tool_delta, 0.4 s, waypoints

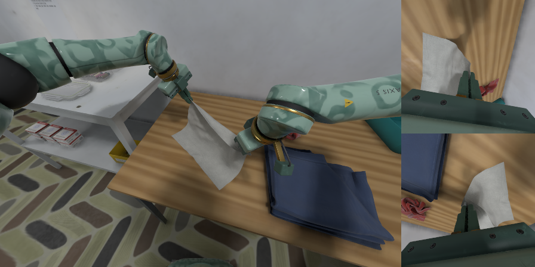R 145 330 250, 1 94 35, -91 15 -39, 3. L -47 296 461, 41 89 20, 62 -44 66, 2. Base. Head 0 47. Camera 1252, 0 73 68, 100 0 0

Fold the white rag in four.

R498470538500500507503 L506522550492503501503 B500500500
